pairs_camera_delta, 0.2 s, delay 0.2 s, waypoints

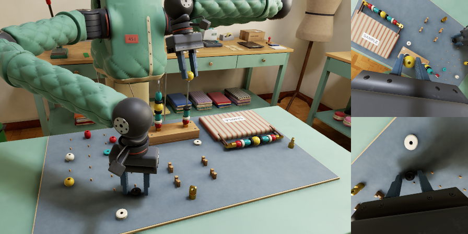R -101 184 650, -4 88 48, -100 -6 3, 42. L 45 -136 805, 17 96 20, -80 25 -54, 30. Camera 500, 4 -88 -48

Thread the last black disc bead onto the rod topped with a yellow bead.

R: position x=+0 y=+1 z=+1 grip=-20 | L: position x=+0 y=+0 z=+0 grip=-4
